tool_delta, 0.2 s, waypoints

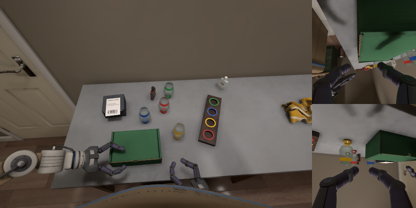R 90 593 143, -31 44 84, -94 0 -35, 20, tips 0 -19 146, 0 18 146. L -138 608 169, 80 57 20, -20 -7 98, 56, tips 0 36 146, 0 -36 147. Base. Head -4 54. Camera 1586, 0 81 59, 100 0 0

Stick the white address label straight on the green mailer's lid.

R500500500500500500501t500500500i500501500 L494501496500500500501t500500500i500500500 B500500500
